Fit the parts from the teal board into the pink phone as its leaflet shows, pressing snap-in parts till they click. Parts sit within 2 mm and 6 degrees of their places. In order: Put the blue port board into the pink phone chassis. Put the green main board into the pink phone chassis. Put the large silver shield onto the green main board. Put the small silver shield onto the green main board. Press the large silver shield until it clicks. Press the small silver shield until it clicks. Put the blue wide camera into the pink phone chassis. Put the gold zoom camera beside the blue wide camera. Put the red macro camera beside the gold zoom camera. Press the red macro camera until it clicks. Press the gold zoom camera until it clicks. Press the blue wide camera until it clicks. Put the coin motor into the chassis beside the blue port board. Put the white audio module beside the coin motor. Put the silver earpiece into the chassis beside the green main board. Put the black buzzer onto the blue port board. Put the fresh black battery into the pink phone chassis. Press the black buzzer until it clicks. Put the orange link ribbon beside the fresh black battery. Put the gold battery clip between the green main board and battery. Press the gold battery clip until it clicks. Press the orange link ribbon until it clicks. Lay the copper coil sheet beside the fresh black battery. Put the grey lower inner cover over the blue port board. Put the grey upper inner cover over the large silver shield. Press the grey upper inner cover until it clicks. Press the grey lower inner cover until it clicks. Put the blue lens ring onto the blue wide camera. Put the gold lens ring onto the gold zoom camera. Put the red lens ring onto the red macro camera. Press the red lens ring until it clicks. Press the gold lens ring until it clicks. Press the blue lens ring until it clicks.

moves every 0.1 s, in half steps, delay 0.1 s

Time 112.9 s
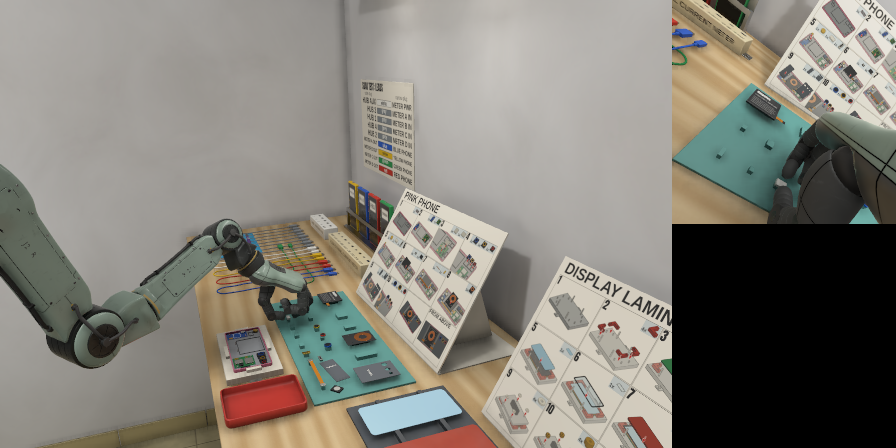C517 R465645546503600501598497521003t522540629i524573631m508552589r487548579e388606465

Rt500503500i500498500
Rt500506500i501494500
hold
Rt500504500i501494500
Rt500503500i500495500
Rt500500499i500498498
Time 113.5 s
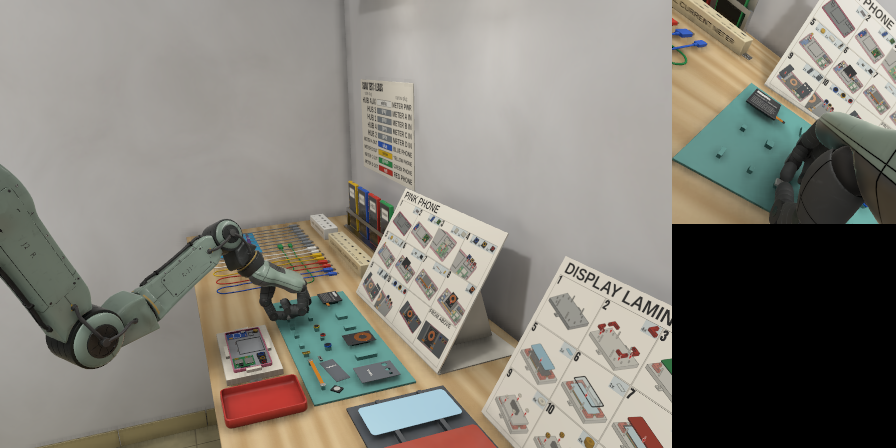C517 R465645546503600501598497521000t522545629i525567632m508552589r487548579e388606465

Rt501501498i501498497m500500497r500500497
R500498500m500500496r500500496
R500490500t501503498i501497499
R500484500i500497500m500500497r500501497
R500482500
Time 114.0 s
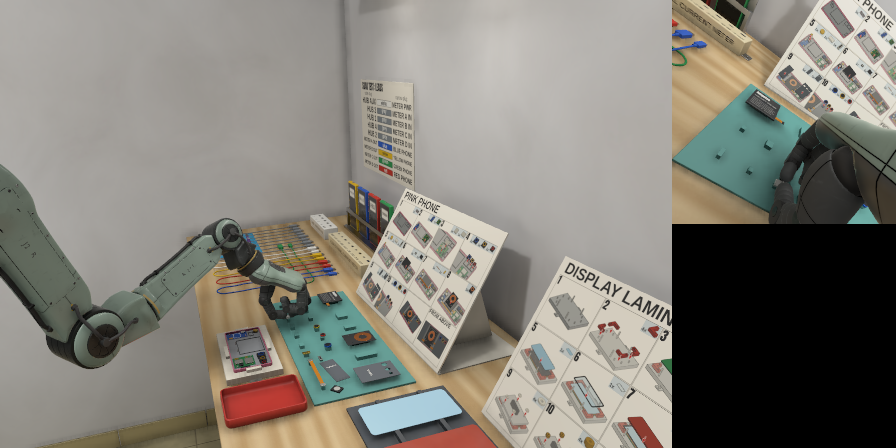C517 R465644546503600501598497522000t522544629i525566630m508552586r487548576e388606465

R500488500t500503499m500500497
hold
hold
R497488495
R491478489
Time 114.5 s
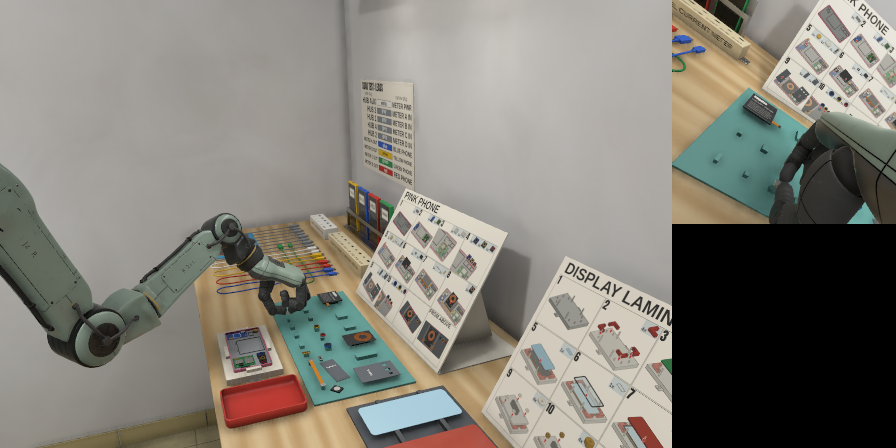C517 R465642546503600501598497522000t522545629i525566632m508552582r487549574e388606465

R478480478
R466484467503500501500
R454490455503502501500
R448496447
R449504449500502500500
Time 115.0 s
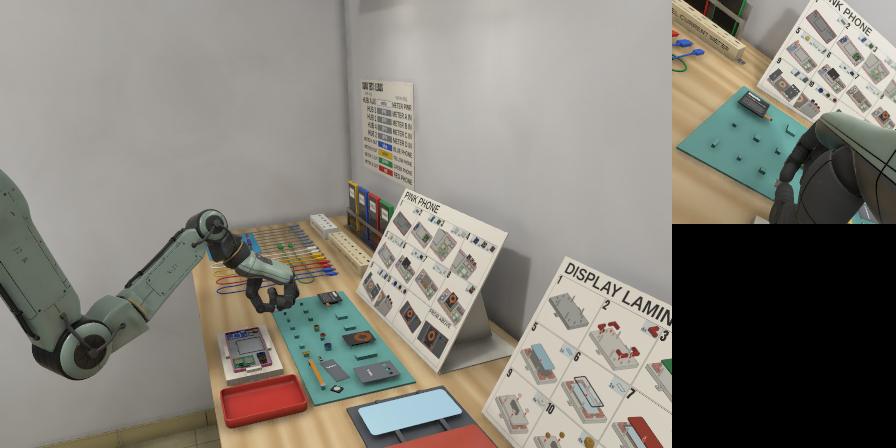C517 R458637539503600502598496521000t522545629i525566632m508552582r487549574e383609458

R454510455
R465518465501500502500
R476524475501500502500
R487524487
R495522496500502500500
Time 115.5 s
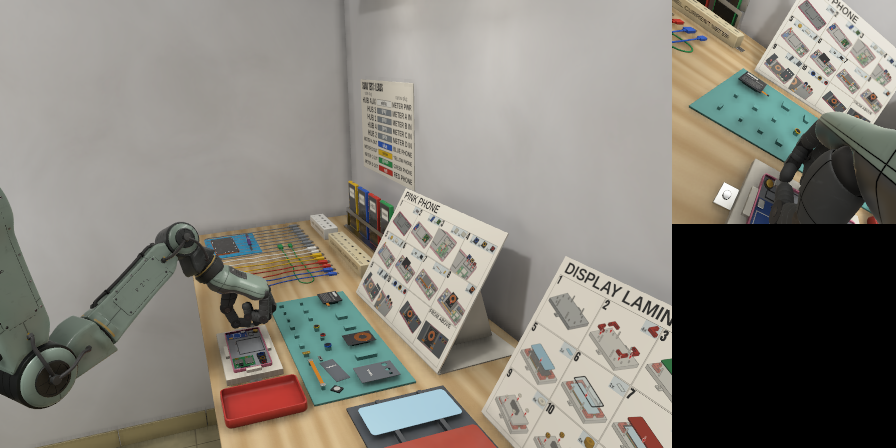C517 R447640528503600504598496520000t522545629i525566632m508552582r487549574e374612445

R499514498
R500504500
hold
hold
R500500500505500504500
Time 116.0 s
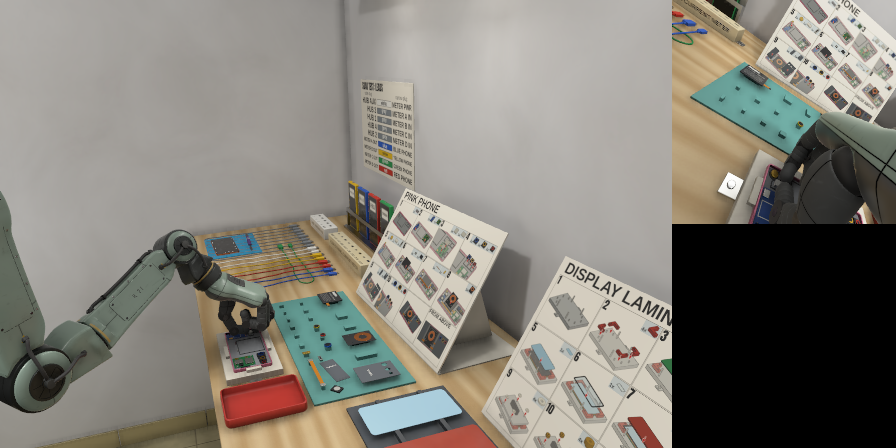C517 R446643527503600504598496519000t522545629i525566632m508552582r487549574e373612444

R501502502507502508500
R502504499505502504500
R500504500
hold
hold
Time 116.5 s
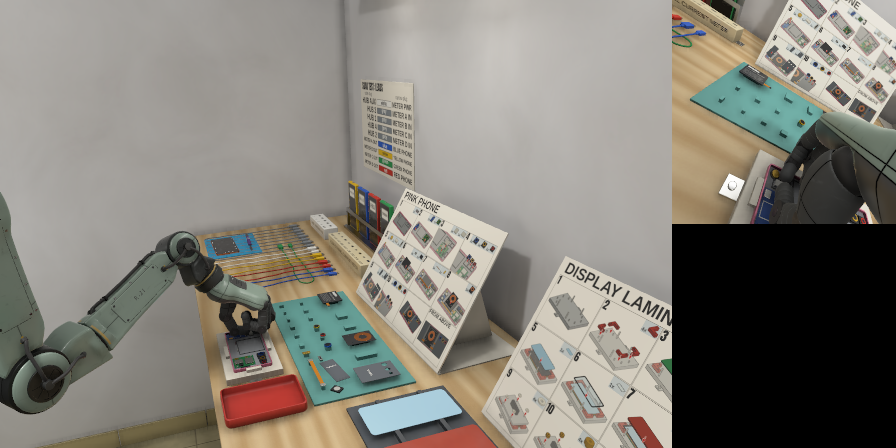C517 R446644527500600507598498518000t522545629i525566632m508552582r487549574e373612443

Rt500502499
Rt500501500i500499500
Rt500499500i500501500
hold
Rt500498500i500502500
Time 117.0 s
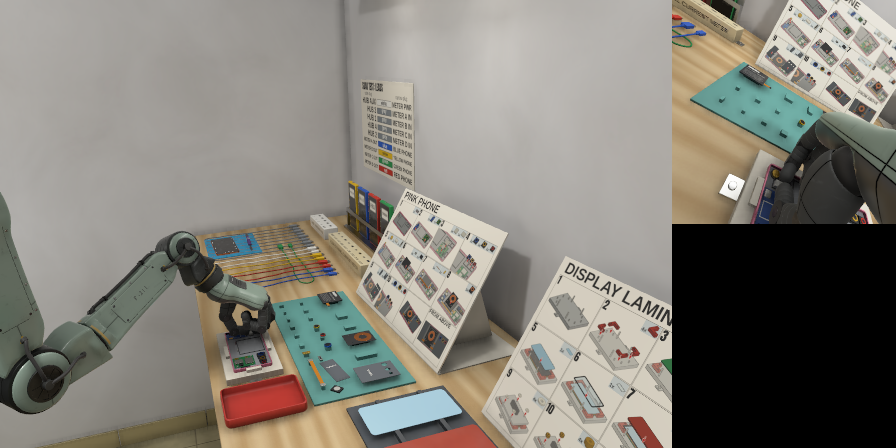C517 R446644527500600507598498518000t522544629i525566632m508552582r487549574e373612443

hold
Rt500498500i499503500
hold
Ri499503500
R500496500t500501500
R500490500
R501484497i500501500m500500502r500500502
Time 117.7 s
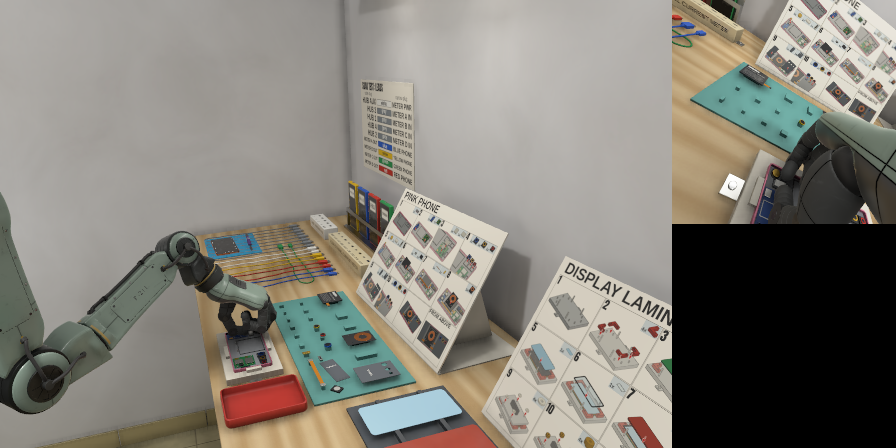C517 R446644527500600507598498518000t522542629i524570631m508552582r487549574e373612443

R501482495i500500499m500500503r500499504
R501482495m500501504r500499504
R501482495i500499500m500500503r500499503
Ri500499500m500500503r500500502
Rm500500503
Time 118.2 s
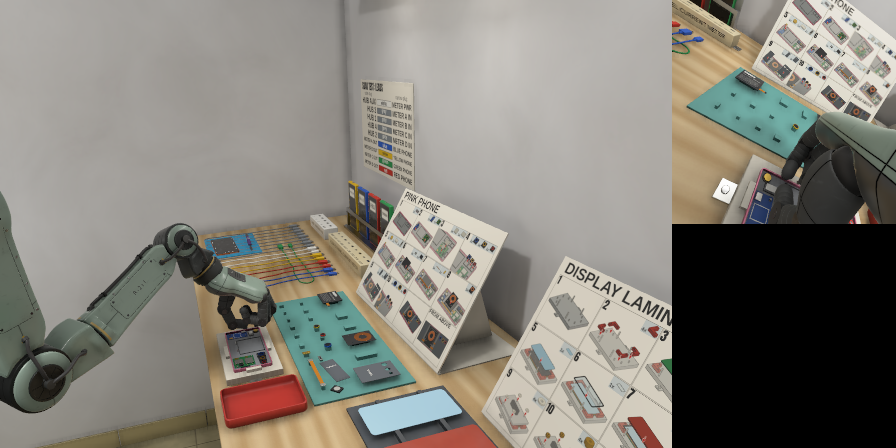C517 R446639526500600507598498518000t522543629i524571631m508553586r487548578e374612444

R500500500
hold
R500498500
R500488500
R500480500
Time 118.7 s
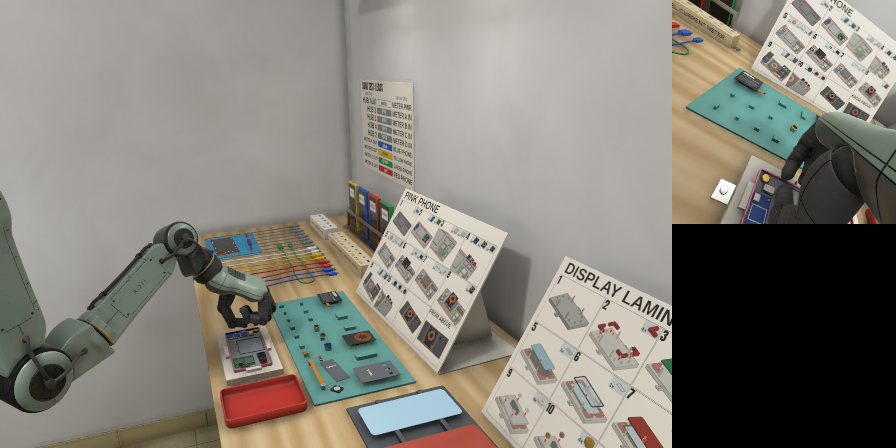C517 R446638526500600507598498518000t522543629i524570631m508553589r487549579e374612444

R500486500
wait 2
Rt501500500
Rt515507502i499508504m499500506r500500502
Rt540524499i498543513m498513538r499499519
Rt552542486i503580500m495565560r496530556
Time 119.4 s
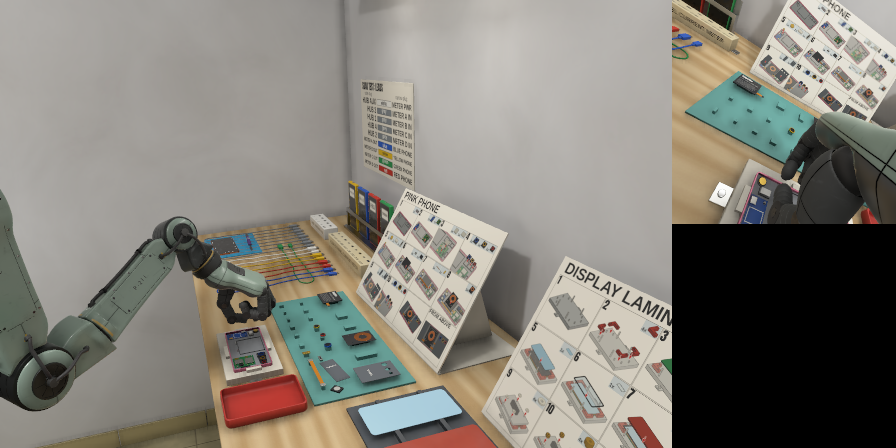C517 R446636526500600507598498518000t526544630i524572632m508552591r487549580e374612445

Rt541555470i506580485m497617532r492591555
Rt511557461i510554474m500613490r492616518
Rt490542469i509522483r495592478
Rt491519485i505505496m502513490r499530484
Rt495502499i498487513m500490508r500505495
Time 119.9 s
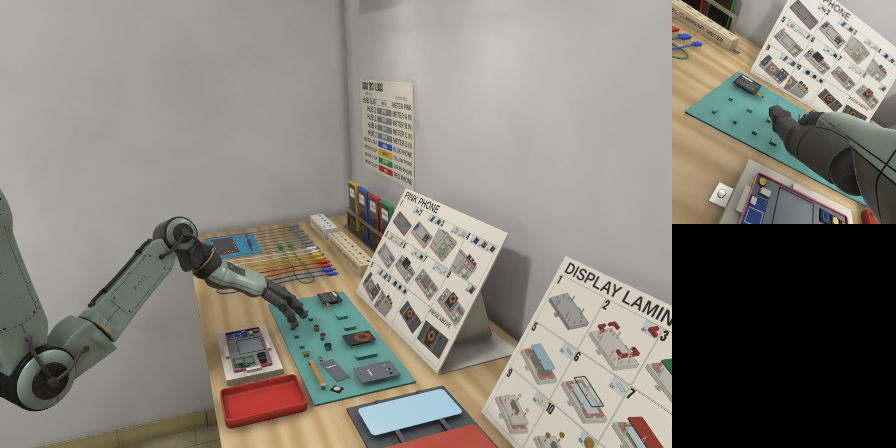C517 R446636526500600507598498518037t578617592i532668620m505678627r478661628e374612445

Rt498482511i489452531m499443525r501471517
Rt487465516i489416531m500394501r504421514
Rt473451510i494410514m502396460r508391475
Rt463450497i500442500m503438445r507418444
Rt471466492i501476496r504466449
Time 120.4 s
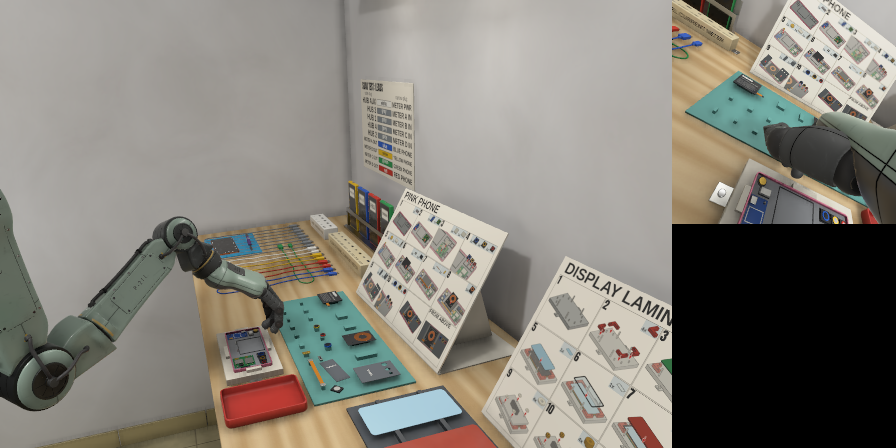C517 R446636526500600507598498518000t557589605i521587654m506571630r482582636e374612445

Rt485483496i501493498
Rt494496497i500496499m500499493r501499492
R502498499t497497498i501495499r500501494
R509490495499498498500i501495499
R521484488500498496500i500497499
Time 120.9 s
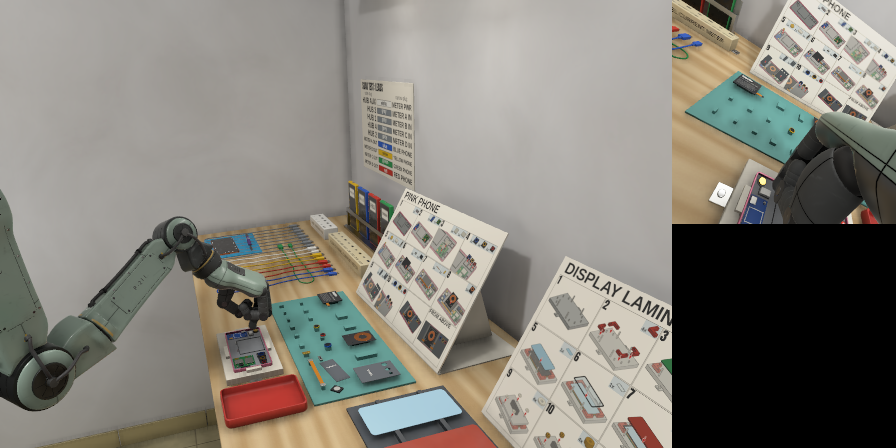C517 R446636526500600507598498518000t528555597i523560650m508553591r487548582e374612445

R538484477500498493500
R554486470499496491500
R568492462498494489500
R580496454499494487500
R584498450501494486500
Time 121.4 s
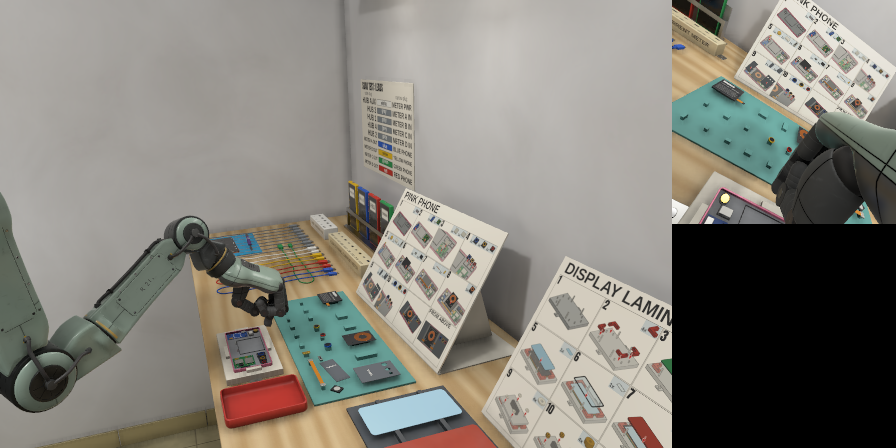C517 R459632519507600506597492522000t527553596i523557649m508553590r486549580e376612444

R584502450501494486500
R579508453499494487500
R569512459499496487500
R554518470500498488500
R539524476499498491500
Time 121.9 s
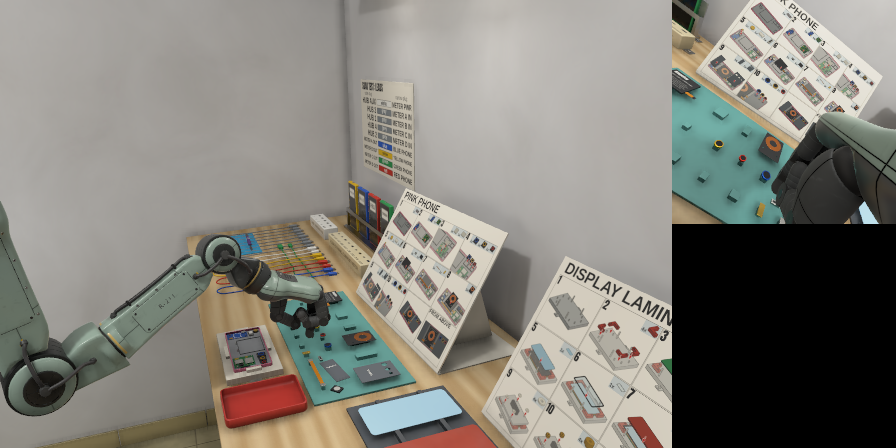C517 R481633506518598507594481528000t527553596i523557649m508553590r486549580e378612443

R524524486500498493500
R510522494501498495500
R503514498
hold
hold
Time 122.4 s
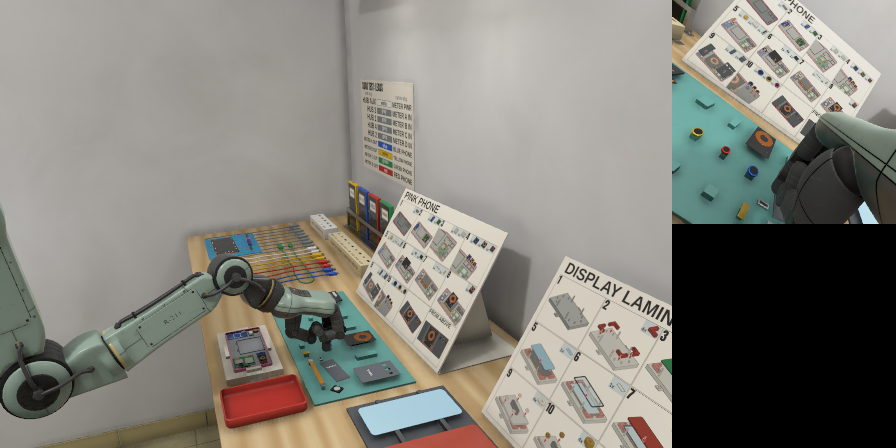C517 R488639503523597508593476529000t527553596i523557649m508553590r486549580e377612441

hold
R500510500
R497520499
R497518499
R500512500
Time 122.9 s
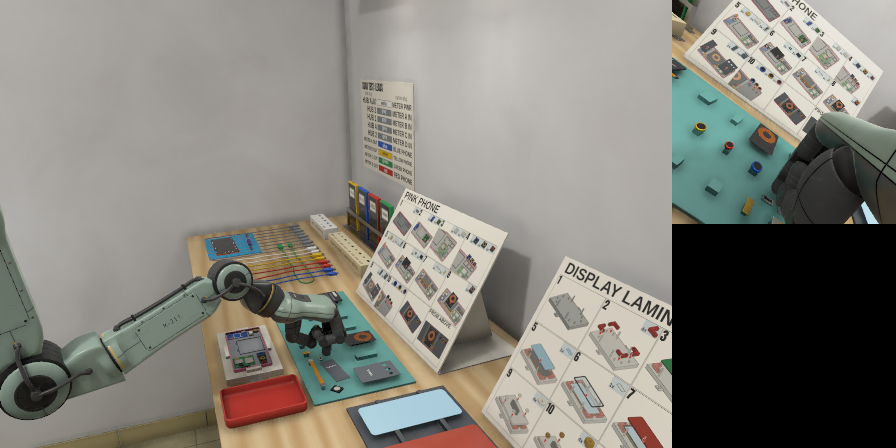C517 R488641503523597507593476529000t527553596i523557649m508553590r486549580e377612441

R500508500
hold
R496502500
R492500498
R490500499i500498499
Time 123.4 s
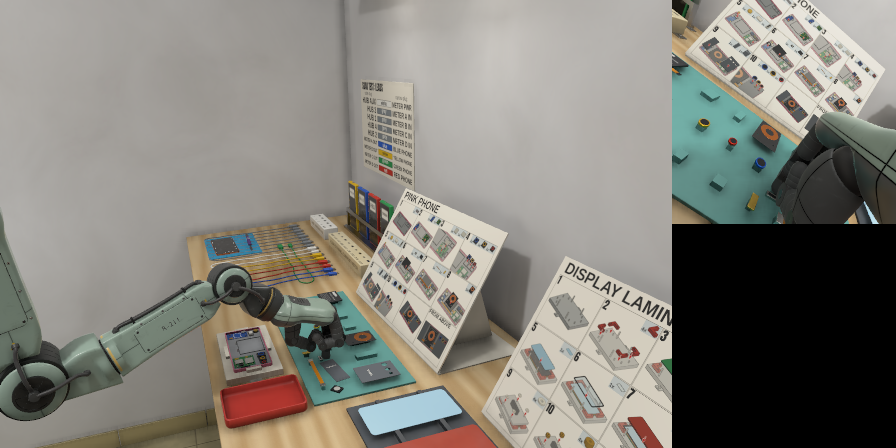C517 R487643503523597508593476529000t527553596i523558649m508553590r486549580e376612440

R490500499i500499500
R490500499i500499500
R491500501i500498500
R490500499i500501500
R489500497i500501500
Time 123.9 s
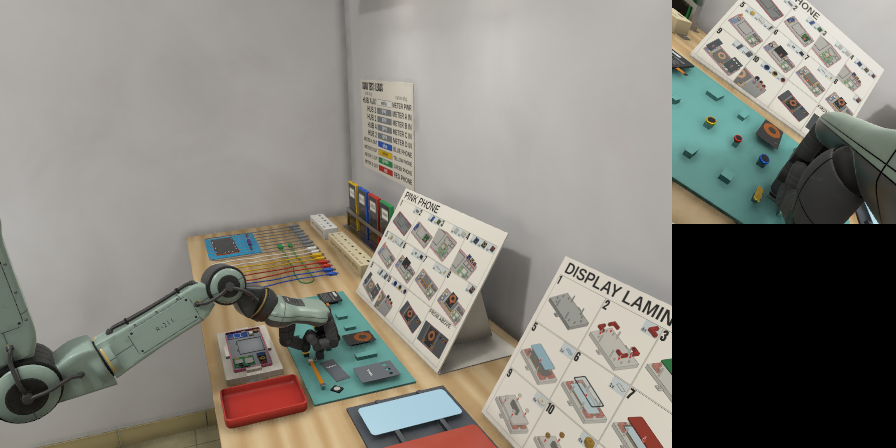C517 R484643502523597507593476529000t527553596i523556648m508553590r486549580e374612439

R490500499
R491500501i500499500
Ri500497499
Ri500498500
R501492502
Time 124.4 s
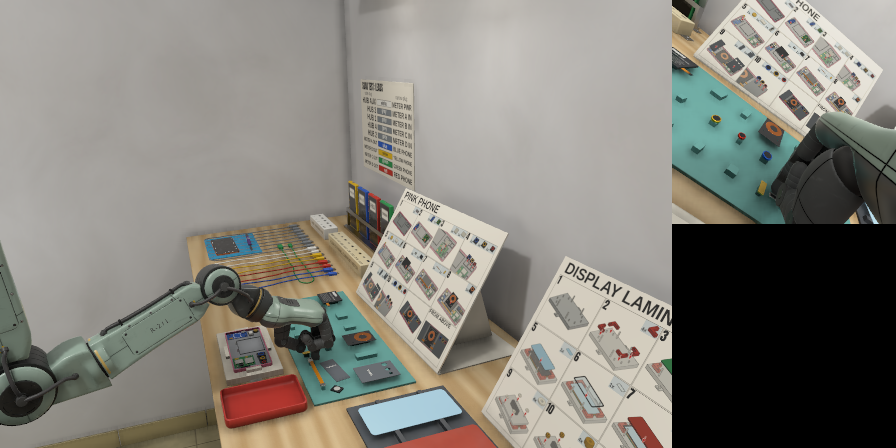C517 R482643502523597507593476529000t527553596i523556648m508553590r486549580e372613438

R503482501
R502474499497500507500i500501500
R501474497495500515500
R497478490493500520500
R491482485493500523500i500502501
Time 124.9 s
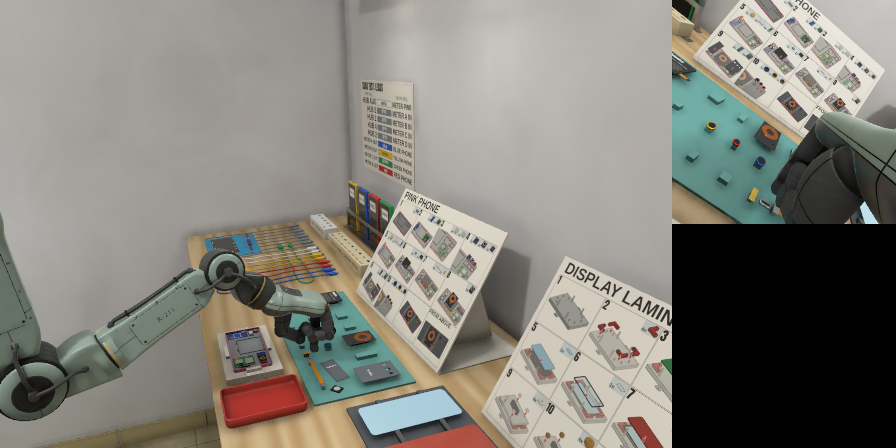C517 R482638502516599505594483530000t527552597i523556648m508553590r486549580e376612440

R490490483493500520500
R491496485495500515500
R495498491496500509500i499500500
hold
R500500500
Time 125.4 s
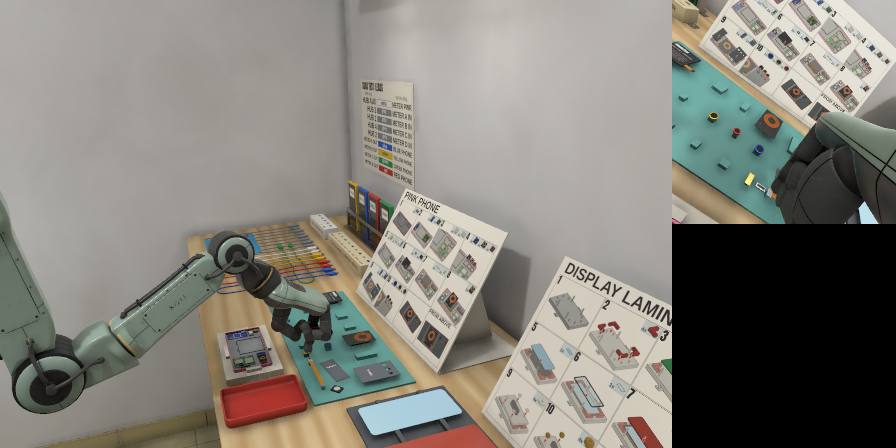C517 R479636498502600501595497530000t527553596i523558649m508553590r486549580e382611443

hold
Ri500501500
Rt500500509i499510503
Rt498491533i497532505
Rt494464550i496550503
Rt494443540i498556497
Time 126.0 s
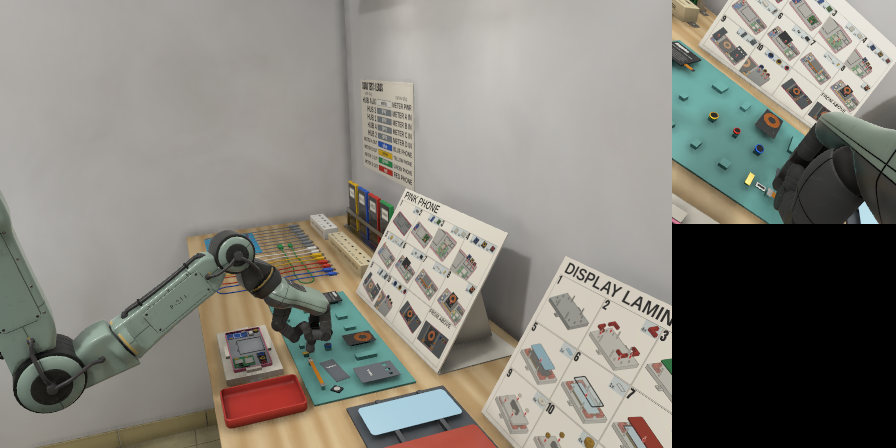C517 R479636498502600501595498530000t527552609i522569652m508553590r486549580e382611444

Rt495446517i499540494
Rt498469501
Rt499487498
hold
hold
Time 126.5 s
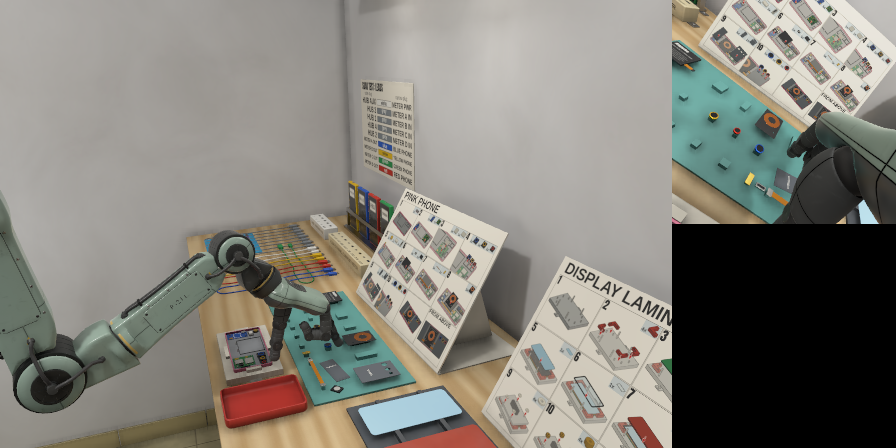C517 R479636498502600501595498530080t519488648i520621650m508553590r486549580e382611444

R500498500t500503501i500498501
R500496500t500506501i500495500
R500494500t500509501i500492500
R500492500t500510500i500491500
R500492500t500510500i500491500
R500492500t500510500i500490500
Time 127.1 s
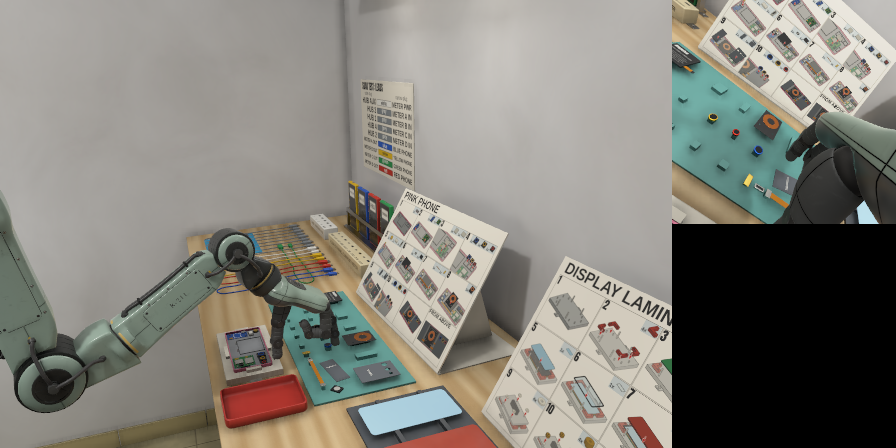C517 R479634498502600501595498530066t520497649i520613650m508553590r486549580e382611444

R501490502t500510499i500489495
R501490502500502500500t500510496i500489490
R502490503t500510489i501491485
R501490506t501511484i502492486
R501492509t502508484i502491491
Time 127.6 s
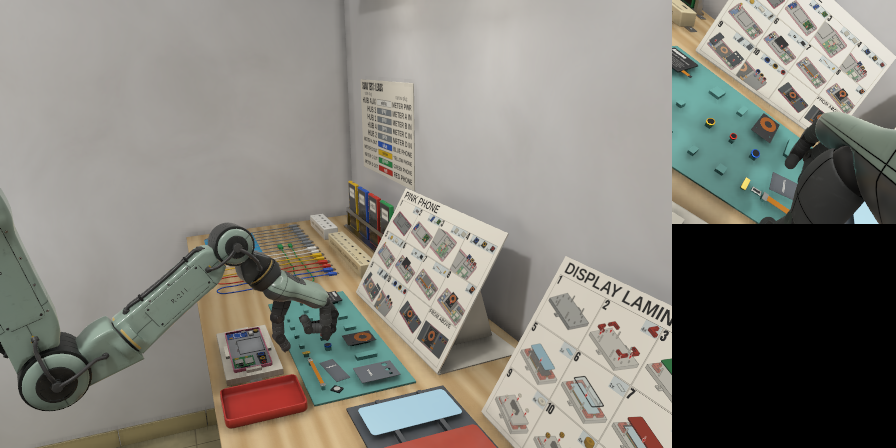C517 R479632498502600501596498529040t520515644i520594639m508553590r486549580e383611445

R502496511t502508490i502491496
R503504510500502500500t501508496i501490499
R501512506t500510499i501490500
R500516504
R499516503t500505500i500495500
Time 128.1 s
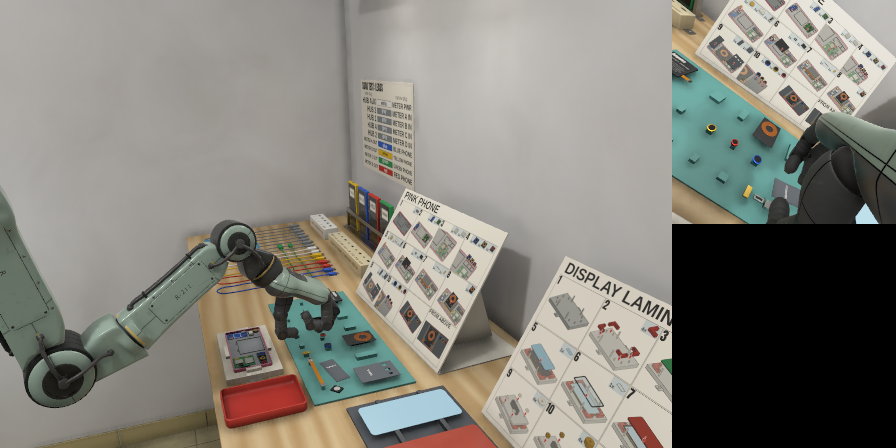C517 R480632501502600501596498528018t522529629i523579631m508553590r486549580e385611446

R501516502500502500500t500506500i500496500
R501516502t500504500i500499499
R501514502t501498499i501497499m500500498r500500498
R500512500t500498500i500499500m501500500r500499500
R500512500502502499500t500502500m500500501
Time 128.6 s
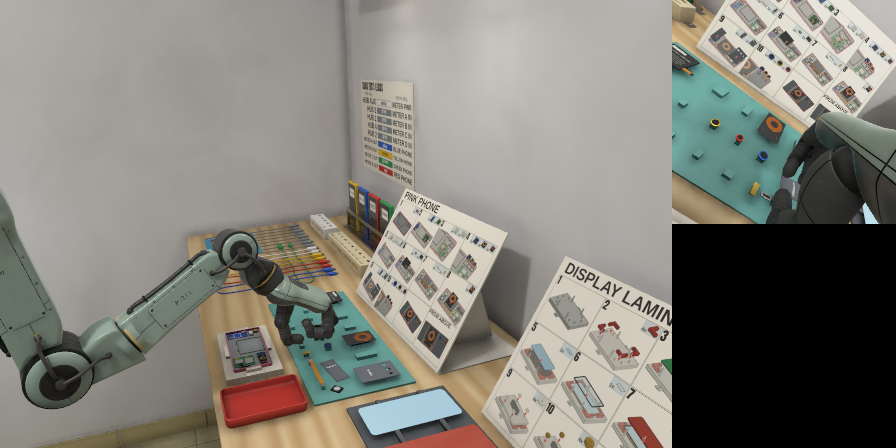C517 R480637502502600500596498527008t522536628i524574630m508552589r486549579e384611445

R500512500m500500501
R500512500t500504500
R500512500t500500499i500498500
R500510500t500500499i500497499m500500497r500501497
R500508500500502500500t500502500i500499500m499500500r500501500
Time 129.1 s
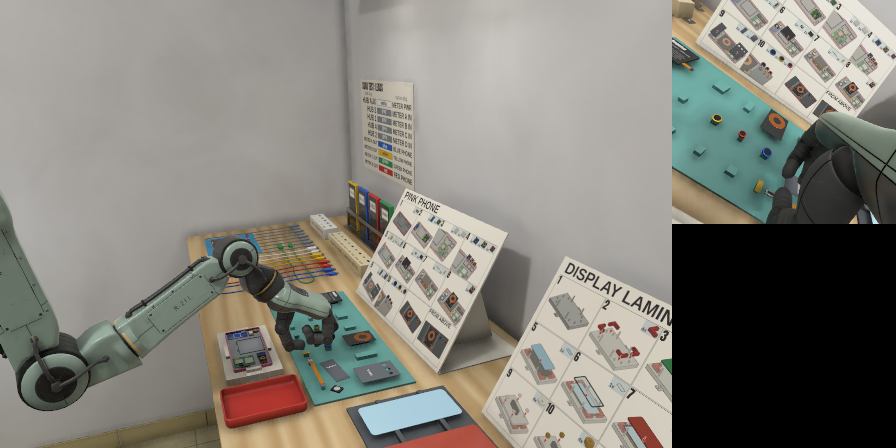C517 R480640502502600501596497527005t522538628i524573631m508552590r486548580e382611445

R500508500t500501500i500499499m499500500
R498508501t500501500m500500498r500500499
R498508501t500501500i500501500m500500501r500500501
R500508500t500501501
R500506500m500500502
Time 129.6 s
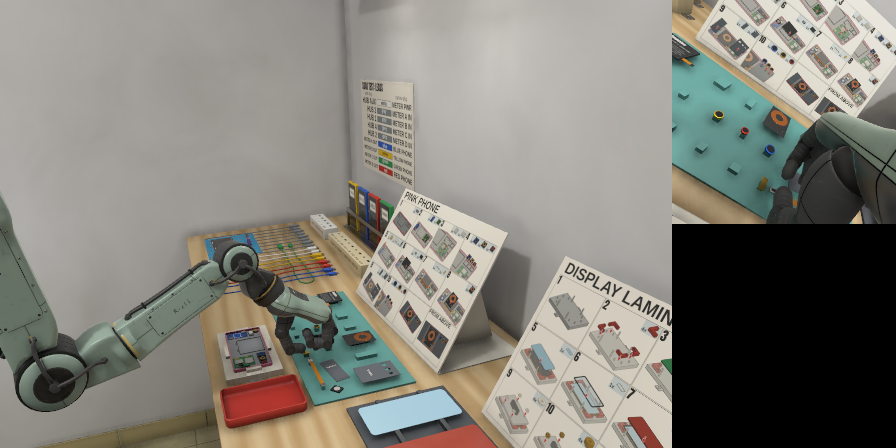C517 R480642502502600501597497526003t522539628i524571630m508552587r486549578e382611444

R500504500
R500504500
hold
hold
R500500500
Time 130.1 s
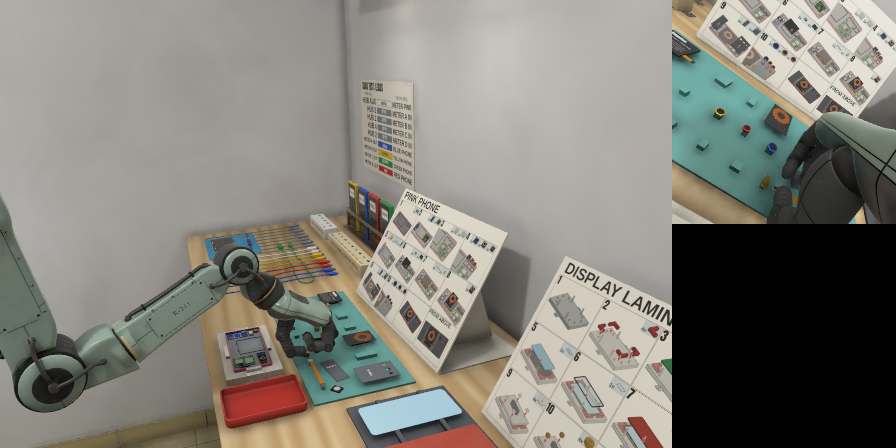C517 R480644502502600501597497526003t522540629i524572630m508552589r486549580e381611444

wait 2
R500508500
R502516499
R502518499500498500500
R500514500
hold
R500502500
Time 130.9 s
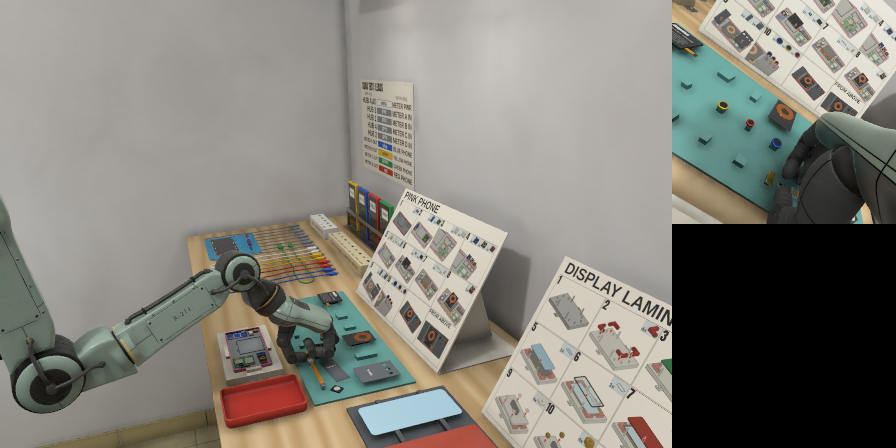C517 R480647502502600501596498527003t522540629i524572630m508552589r486549580e381612444

Rt500502500i500499501
Rt500505500i500496501
Rt500505500i501495500
Rt500504500i501494500
Rt500504500i501494500
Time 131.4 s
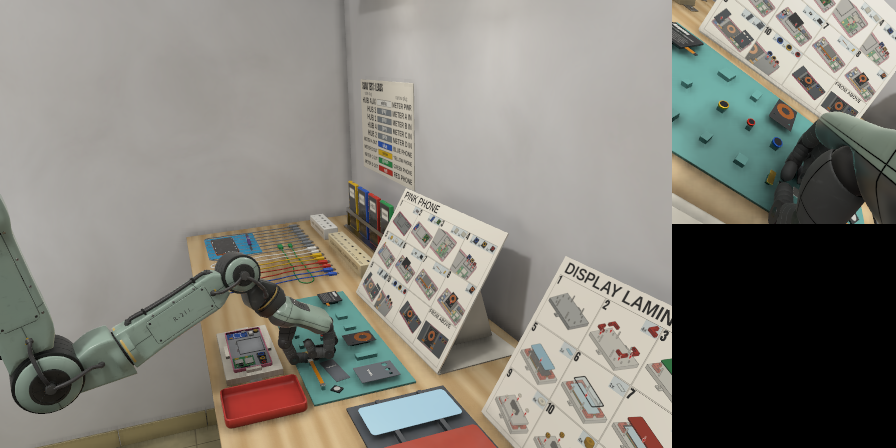C517 R480647502502600501596497527000t522545629i525568631m508552589r486549580e381612444

Ri500495500
R500500500t500500499i500499499
R500496500t500501498i500498498m500500498r500500498
R500490500m500500496r500500496
R500484500t500503499i500497499
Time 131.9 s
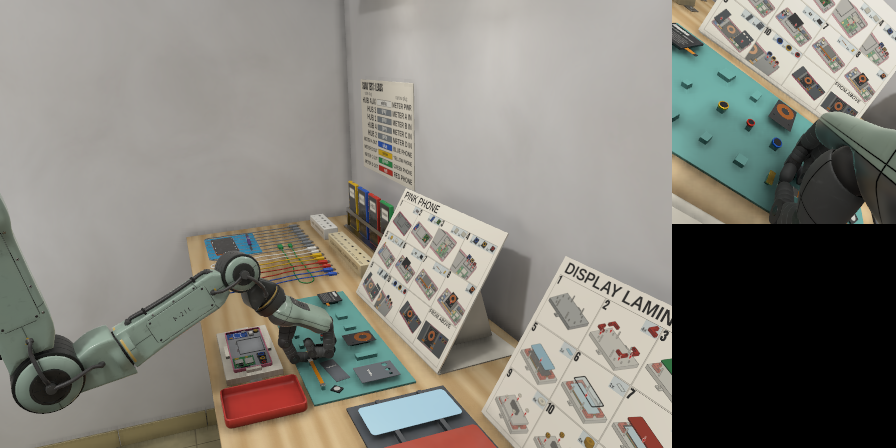C517 R480647502502600501596498526000t522545629i525565631m508552588r486549579e381612444

R500482500m500500496r500500496
R500488500m500500497r500501497
hold
hold
R497492499500490500500
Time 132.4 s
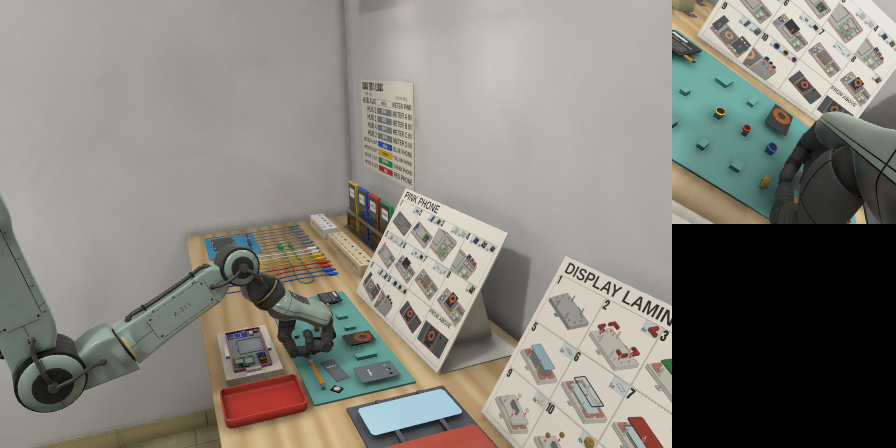C517 R480644502502600501596497527000t522545629i525565631m508552583r486550574e382611444

R495482499500480500500
R489478497500472500500
R481480495498466501500
R475482494498466501500
R473486493501466502500
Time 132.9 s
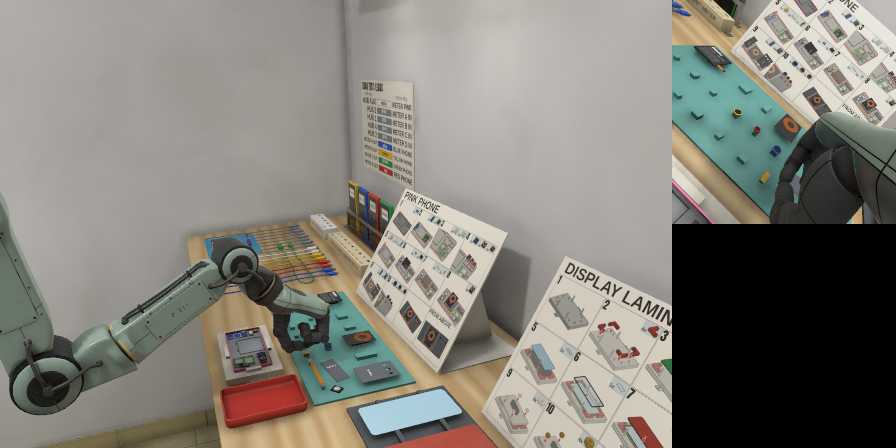C517 R477639501502600501587498549000t522545629i525565631m508552583r486550574e381612443

R472492491501464502500
R470494492500464500500
R470496492498466501500
R470498492499466503500
R470500492499464503500
